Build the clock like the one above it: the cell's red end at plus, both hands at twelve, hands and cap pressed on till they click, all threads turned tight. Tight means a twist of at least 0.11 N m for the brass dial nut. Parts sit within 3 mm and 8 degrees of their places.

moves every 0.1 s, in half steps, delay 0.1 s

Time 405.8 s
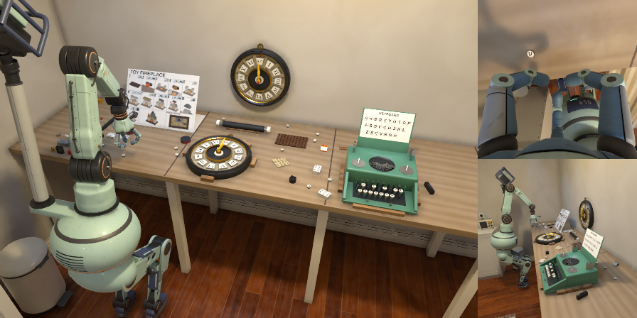C537 R365743607500600500555500416028t500478633i519511632m481511632e365616547

B523532500
B523532500
B523531500
B521529500
B517524500
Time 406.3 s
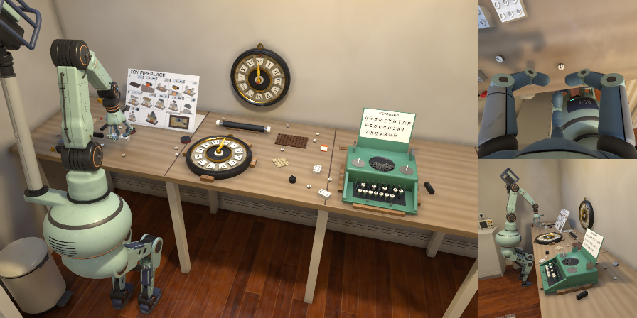C537 R351743625500600500555500416028t500478633i519511632m481511632e350616566

B512517500
B507509500
hold
hold
hold
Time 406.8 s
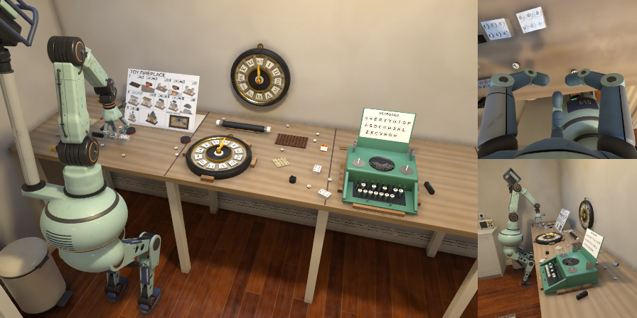C537 R347743630500600500555500416028t500478633i519511632m481511632e346616571

hold
hold
R492502514500496500500
R480504533500492500500
R464508559500486500500
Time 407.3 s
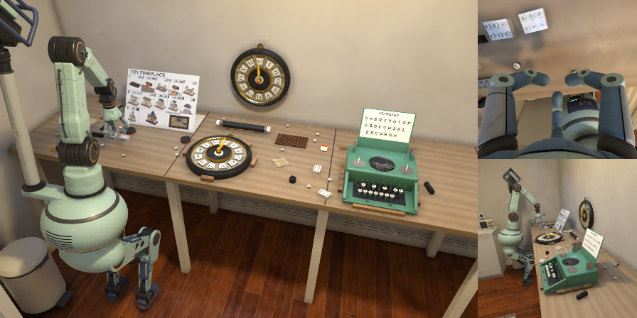C537 R345743633500600500557500418028t500478633i519511632m481511632e346617574

R451510583500478500500
R442512596500474500500
R438512600501474501500
R438512603501474501500
R438512603500474500500
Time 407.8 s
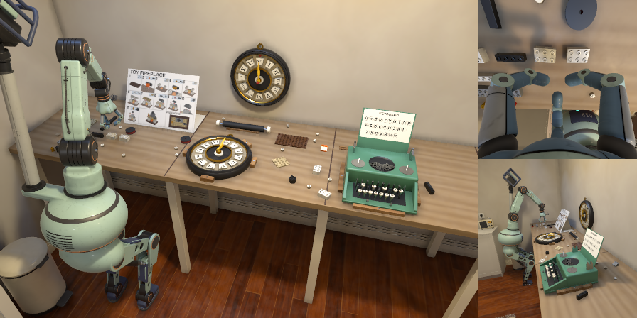C537 R330746658500600499574500433028t500478633i519511632m481511632e341626594

R436514604501474501500
R436514604501472501500
R439512604503472500500
R438512606503474500500
R436512604501474501500
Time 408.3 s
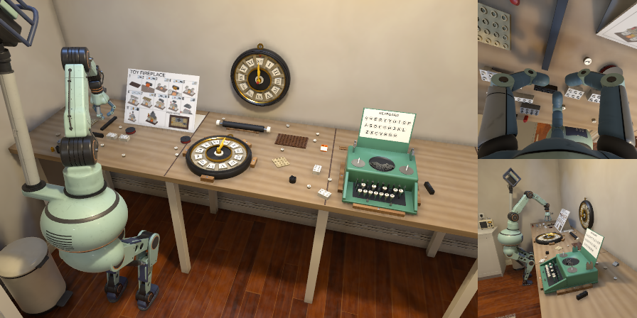C537 R314749684501600499587499451028t500478633i519511632m481511632e334640610

R439514602501474501500
R450516587501476501500
R458520572503482500500
R473526544503488500500
R488528522
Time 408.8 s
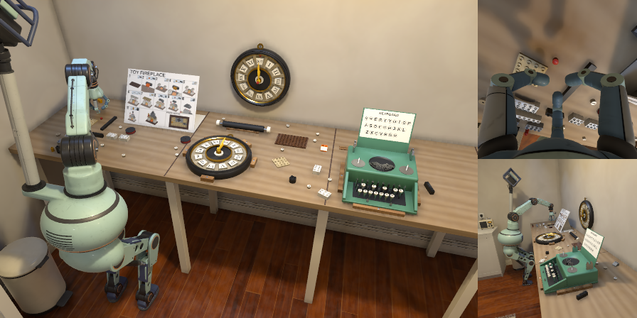C537 R300754707500600499595499470028t500478633i519511632m481511632e324664627

R498522509
R500516503
hold
hold
hold
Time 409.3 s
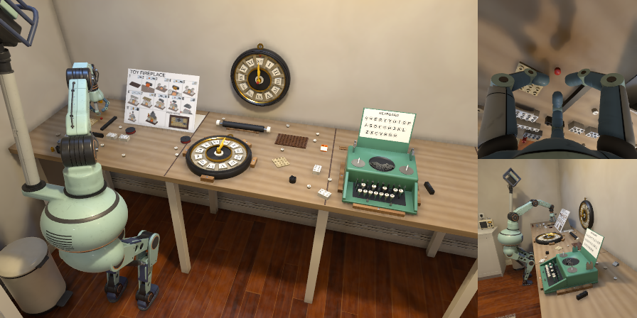C537 R299758709500600500596500472028t500478633i519511632m481511632e323670629

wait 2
R500508500t500502499i498499499m501499499
R500520500t500504498i496498498m504497498
R501532501t500502500i499500500m501499500
R500538503t500503499i497499499m503498499
R499536501i497498499m503499499
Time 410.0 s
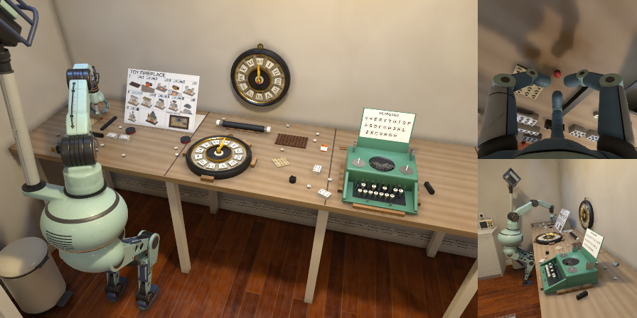C537 R300762709500600500596500471022t500481631i517510631m483509631e322671630

R500528500t500499500i500500501m500500501
R500520500t500501500i498498499m503499499
R500514500t500500501i500500501m500500501
Rt500502500i497498499m503498499
Rt500500501i501501501m498501501
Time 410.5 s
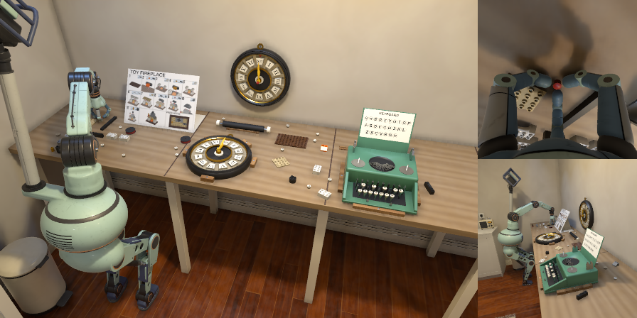C537 R299769709500600500596500471018t500482631i515508631m486509631e322675631

Rt500504501i497498501m503498501
Rt500504501
Rt500504501i497498501m503498501
Rt500504500i496498500m504498500
Rt500504500i496498500m504498500
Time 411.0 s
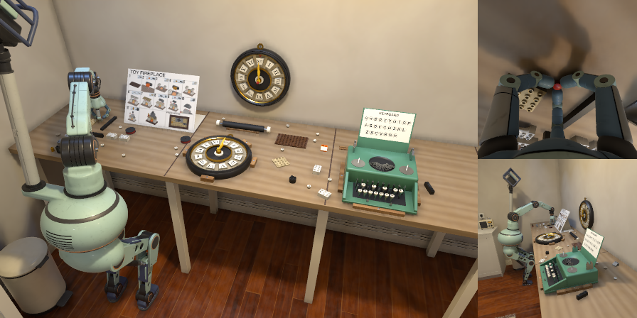C537 R299769709500600500596500471011t500486633i512507633m488507633e322675631

Rt500500499i499500500m501500500
Rt500501498i497498497m503498497
Rt500502497i495497496m504497496
Rt500503498
Ri496498498m503498498
hold
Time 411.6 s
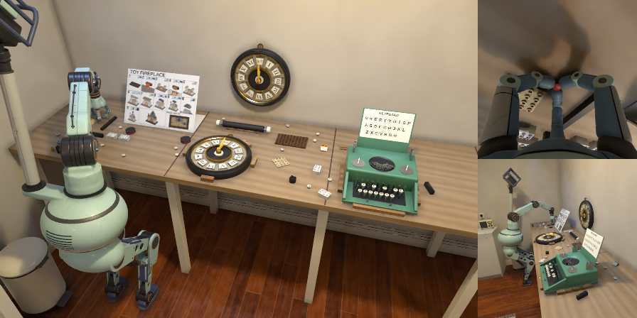C537 R299769709500600500596500471009t500487632i511506632m489506632e322675631

hold
hold
R500496500
R500486500
R500472500
R503456497
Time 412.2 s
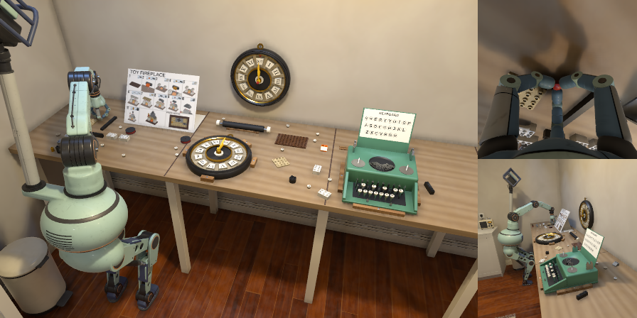C537 R299766709500600500596500471009t500487632i511506632m489506632e322673630

R510444493
R529448475
R549462458
R571478438
R586490427
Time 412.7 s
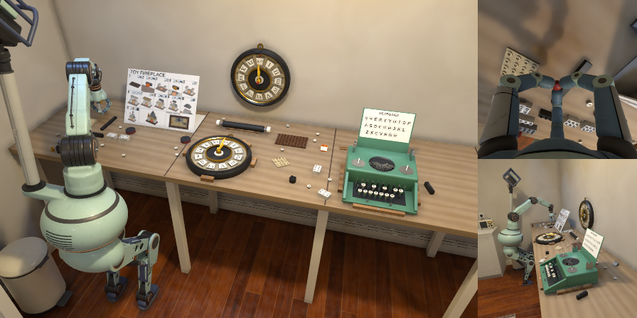C537 R307755702500600500596500472009t500487632i511506632m489506632e326661625

R593492420
R594494418
R596496420
R596496423
R597494424
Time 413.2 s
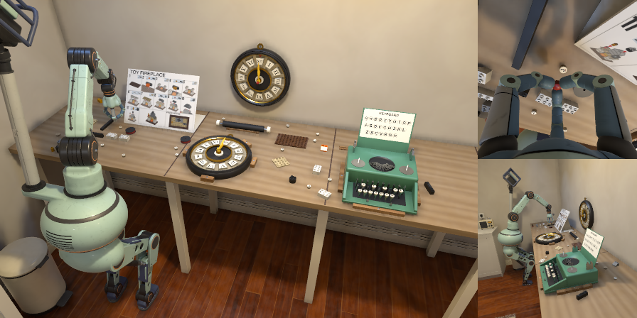C537 R336753678500600501596501471009t500487632i511506632m489506632e342638609

R597494424
R599496425i497497497
R602496428
R605494431
R603494432
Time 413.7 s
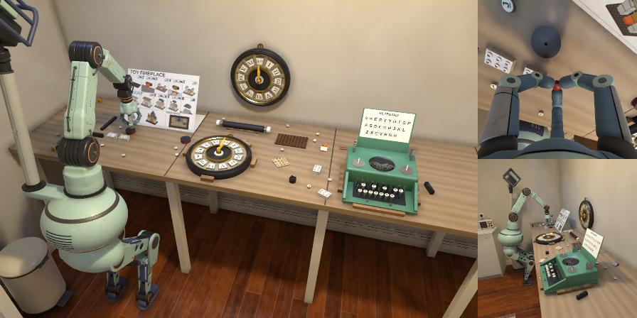C537 R360752660499600501596501471009t500487632i511505632m489506632e350630599

R605494434
R606496435
R609494438
R609494440
R611496442
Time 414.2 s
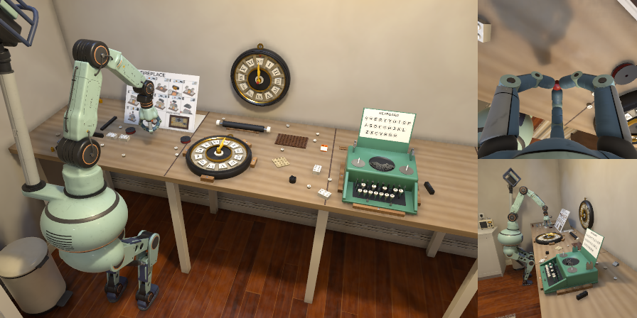C537 R389750643499600501596501471009t500487632i511505632m489506632e359626590

R612496443498498496500
R614494447
R615494449499500499500
R617496450
R616496451
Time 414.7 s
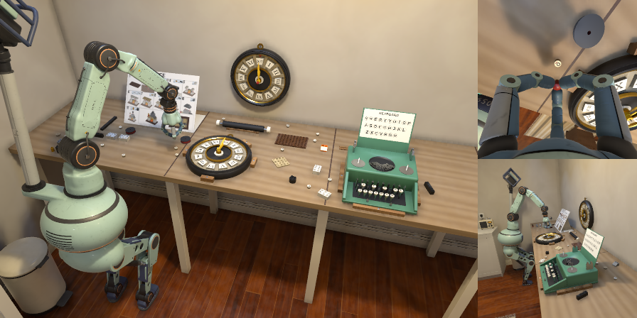C537 R419749628499600501596501472009t500487632i511505632m489506632e370627586

R617494453
R614494456
R616496457
R616496457
R612496459
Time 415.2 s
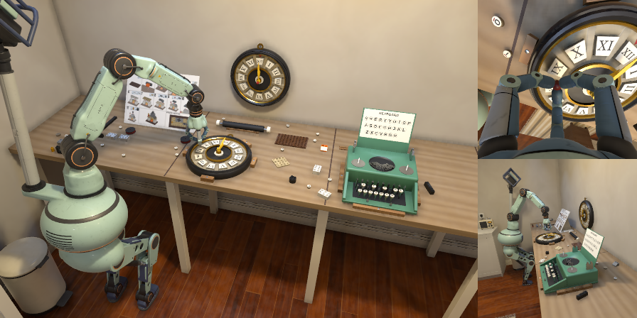C537 R451748616499600500596501472009t500487632i511505632m489506632e386634584

R602496463
R577498473
R547500484
R522500493
hold
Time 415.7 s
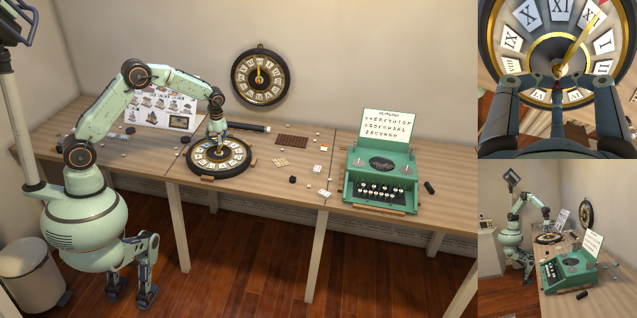C537 R472747609499600500596501472009t500487632i511505632m489506632e400644582

R500500500499500499500
hold
R500500500
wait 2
R500502500
R499506501
R497510503
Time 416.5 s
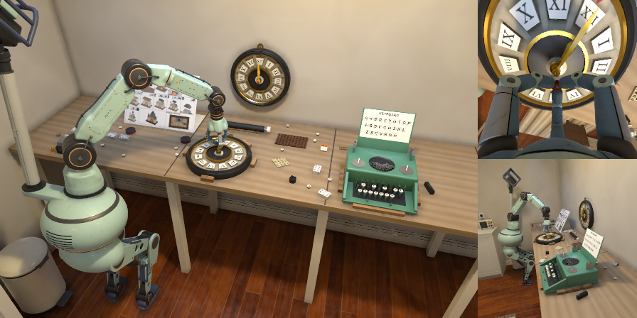C537 R472747609500600500596500472009t500487632i511505632m489506632e400644582

R497514503
R497516503
R497516503
R499512501
R500508500
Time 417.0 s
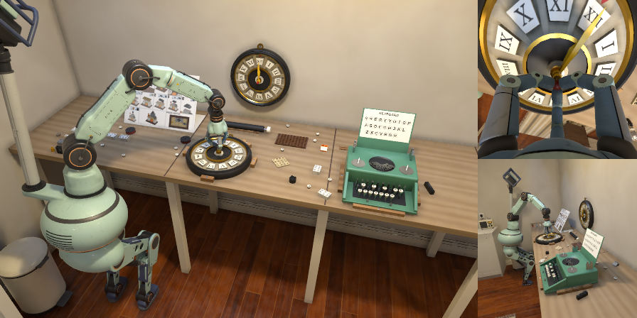C537 R471751609500600500596500472009t500487632i511505632m489506632e401645583

R500506500
hold
R499502501
hold
hold
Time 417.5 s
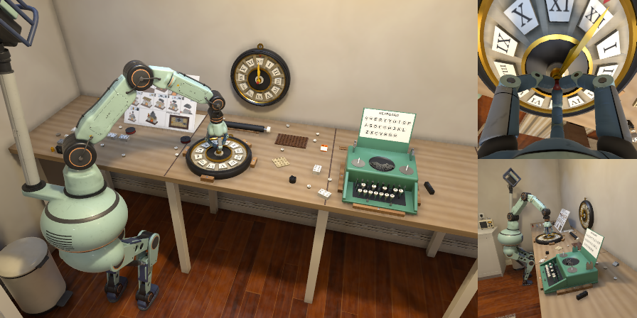C537 R471752610500600500596500472009t500487632i511505632m489506632e401646583

hold
R500502500
Rt500502499i498499499
Rt500501500i499500500m501499500
Rt500499500i501500500m499501500
Rt500497500i503501500m497502500
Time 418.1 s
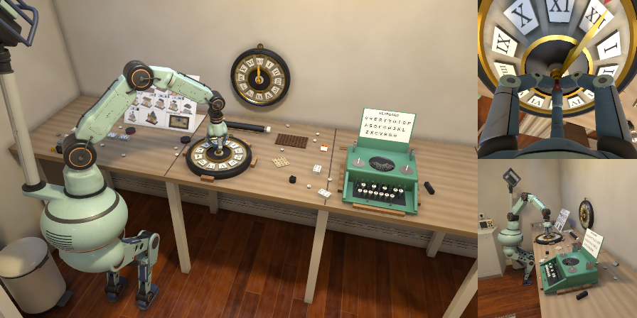C537 R471753610500600500596500472010t500487632i511506632m489506632e401646583

Rt500495500i504502500m496502500
hold
Rt500498500m497501500
Ri501502500m498501500
Rm499501500
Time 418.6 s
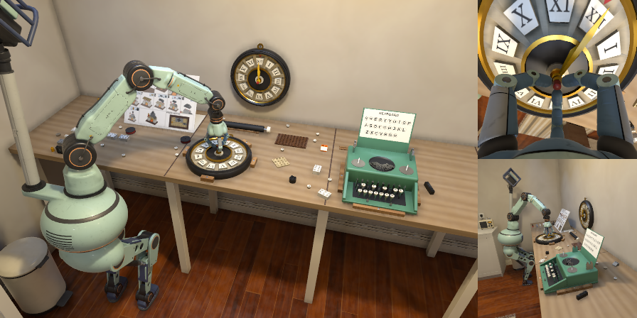C537 R471753610500600500596500472019t500482632i515508632m484508632e401646583

R500494500
R500486500
R500482500
R500484500
R501490499
hold
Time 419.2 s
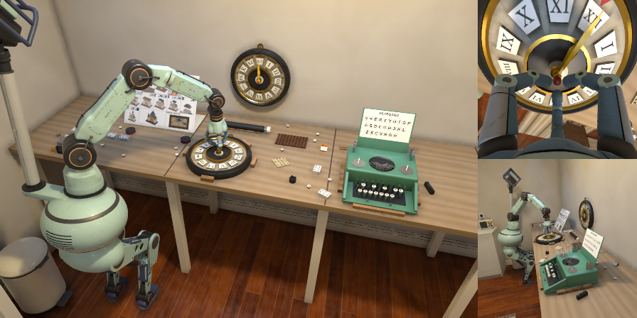C537 R471749610500600500596500472020t500482632i516509632m484509632e400644582

R500500500
Rt500505500i496498500m504498500
hold
Ri496498500
Rt500504500i496497500m504498500
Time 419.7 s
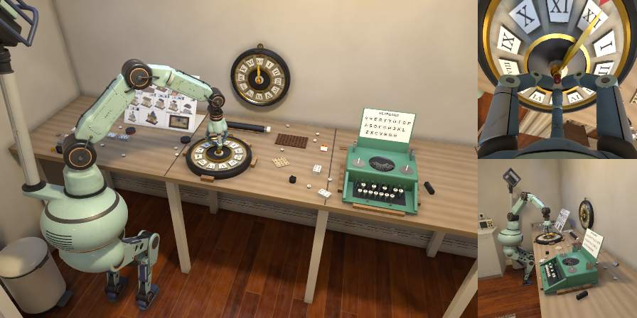C537 R471749610500600500596500472013t500486632i513508632m487507632e400644582

Rt500499500i500499500m501500500
Rt500502499i497498498m503498498
Rt500502500i498499500m502499500
Rt500502499i497499499m502499499
Rt500502499i496498498m503498498
Rt500499501i501500501m499500501
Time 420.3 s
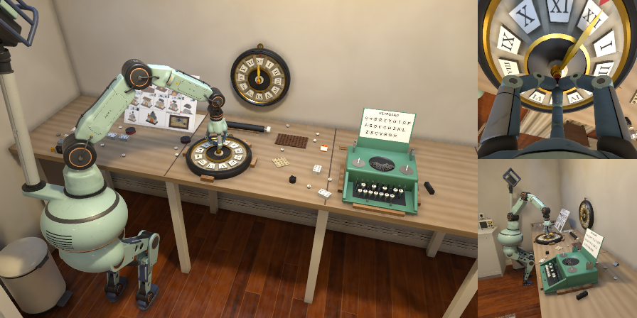C537 R471749610500600500596500472005t500489632i509505632m491505632e400644582

Rt500501500i499499500m501499500
Rt500502499i498499499m503499499
Ri497498498m504498498
Rt500500501i499500500m500500501
Ri501501502
hold
Ri501501501m499501501
hold
R500504500
R497506500
R497512500501500499500
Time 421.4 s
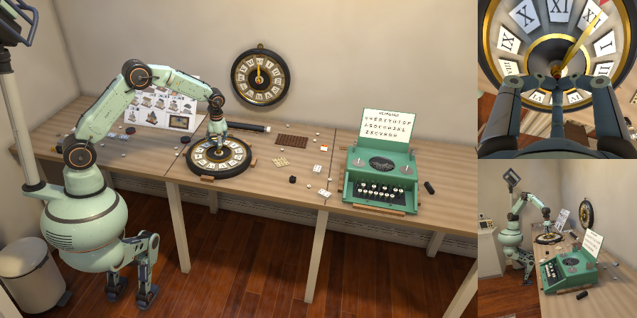C537 R471750609500600500596500472003t500490632i508505633m492505633e400644582

R497516500
R497520500
R499526501
R499526499
R499528499t500502500i497498499m503498499
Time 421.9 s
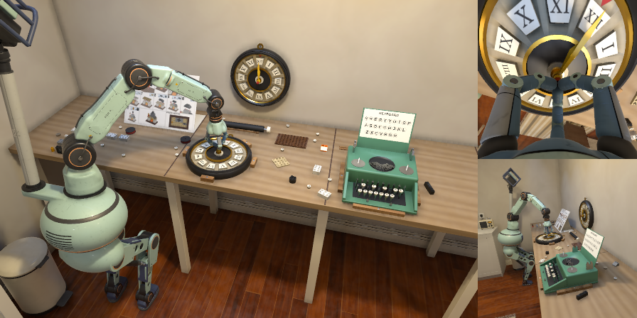C537 R471751610501600501596499472004t500490631i509506631m491506631e400645583

Rt500502500
hold
R499520499
R499512499
R499504499
R500498500
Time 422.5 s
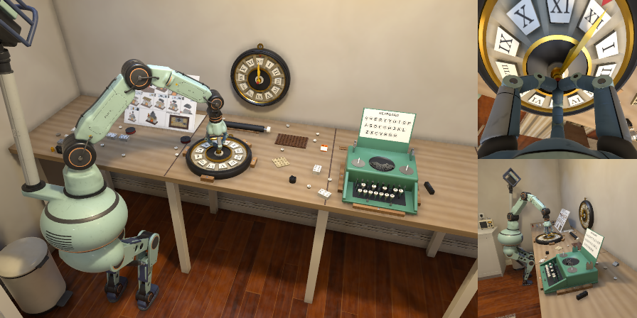C537 R471751610501600501596499472004t500491631i509506630m491506631e400644582

Rt500499500i500499500m500499500
R500500500t500493501i506503501m494503501
Rt500490502i509505502m491505502
Rt500491501m491505502
hold
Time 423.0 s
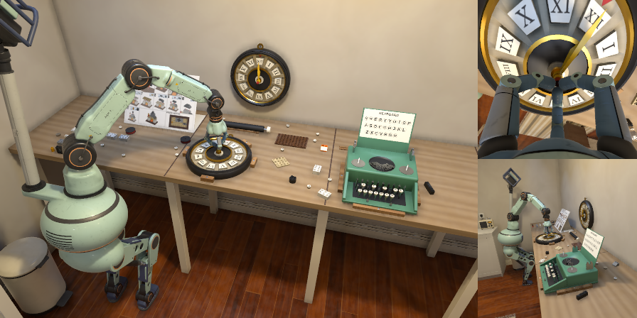C537 R471751610500600500596500472011t500486632i511507631m489507631e400644582

hold
Ri501501500
hold
R500496500
R500492500
R500492500
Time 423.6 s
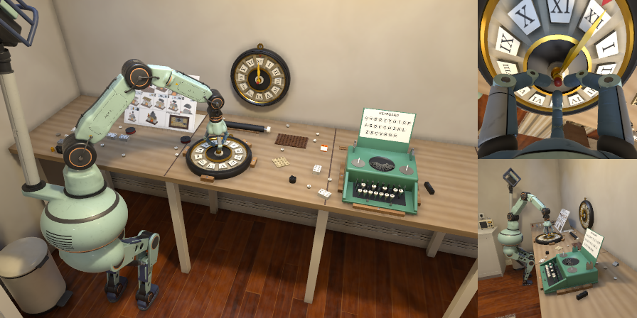C537 R471750610500600500596500472023t500480632i516510633m483510633e400644582

R500494500
R500496500
hold
hold
hold
R499490499t500488501i511506500m490506500
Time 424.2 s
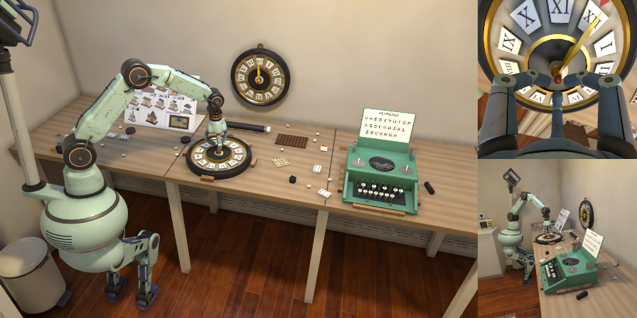C537 R471749610500600500596500472023t500480632i516510633m483510633e400644582

R496478499t500484505i516509507m484509507
R488462495t500484507
R477448490
R460438482t500496503
R444432475
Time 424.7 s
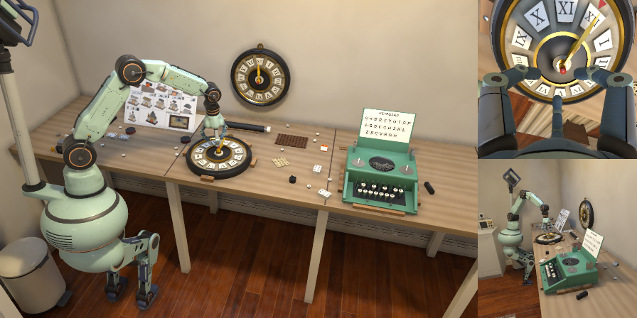C537 R467740608501600501596500472058t500463639i532519639m468518640e395639580

R438432473i501500500
R437434471
R438438473
R444440475
R457454482
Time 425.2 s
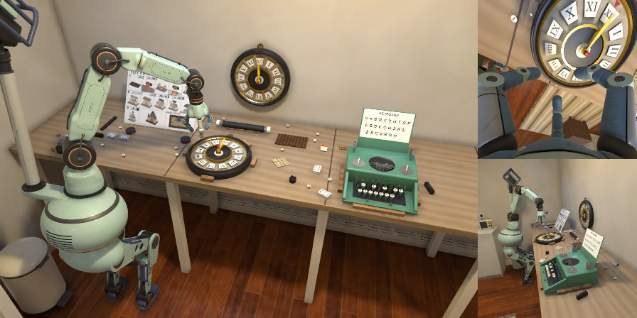C537 R451722601501600501596499472059t500463640i533519640m467519640e377625573

R473472488
R488488495
hold
R500500500
hold
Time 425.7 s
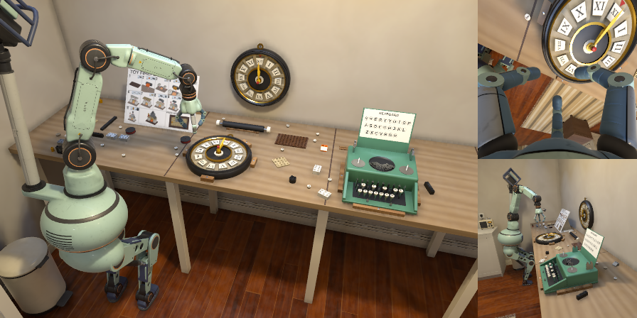C537 R446716598501600500596500472059t500463640i533519640m467519640e370621570

hold
hold
hold
hold
hold
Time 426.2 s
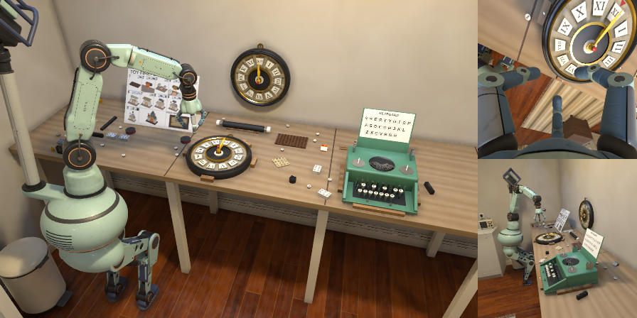C537 R446716598500600500596500472059t500463640i533519640m467519640e370621570

done
